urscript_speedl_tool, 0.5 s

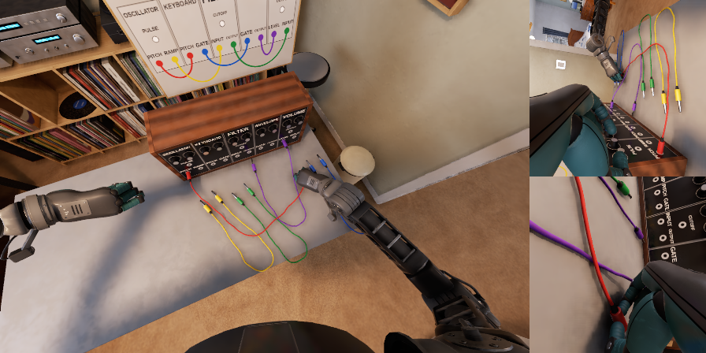R 168 655 264, 20 79 57, -94 -1 33, 2, tips 18 33 106, 18 58 107, 6 43 72, -10 40 64. L -346 437 137, 4 75 66, -100 1 6, 14, tips 17 -27 107, 17 -67 108, 6 -43 75, -10 -40 66. Base. Head -5 68. Camera 1515, 0 93 37, 100 0 0

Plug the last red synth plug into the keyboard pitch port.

speedl(in_tool([0.020, 0.001, -0.027, 0.00, 0.00, 0.00]), a=5) # right
rq_move(255) # right
set_thumb([0.000, 0.007, -0.002]) # right
set_index([0.001, -0.005, -0.002]) # right
set_middle([0.000, 0.000, -0.008]) # right
set_ring([0.000, 0.000, -0.009]) # right
speedl(in_tool([0.000, 0.000, 0.000, 0.00, 0.00, 0.00]), a=5) # left
rq_move(218) # left
set_thumb([0.000, 0.000, 0.000]) # left
set_index([0.000, 0.000, 0.000]) # left
set_middle([0.000, 0.000, 0.000]) # left
set_ring([0.000, 0.000, 0.000]) # left
set_base([0.000, 0.000, 0.000])
set_head([0.00, 0.00])
